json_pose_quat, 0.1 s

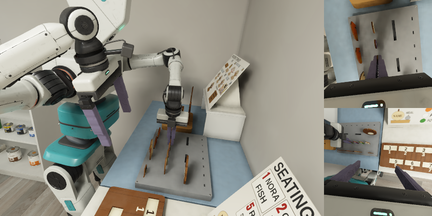R 314 -294 280, 17 25 -95, 3 -97 -25, 128. L 421 30 46, -1 21 -98, 100 7 0, 3. Base. Camera 529 -724 531, -19 90 -39, 97 24 7
{"right": {"position": [0.314, -0.294, 0.280], "rotation": [0.129, -0.988, -0.002, -0.086], "gripper": 0.128}, "left": {"position": [0.421, 0.030, 0.046], "rotation": [0.076, -0.679, -0.727, -0.071], "gripper": 0.003}, "base": [0.000, 0.000, 0.000]}

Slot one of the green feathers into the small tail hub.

{"left": {"position": [0.422, 0.030, 0.072], "rotation": [0.073, -0.679, -0.727, -0.068], "gripper": 0.000}}
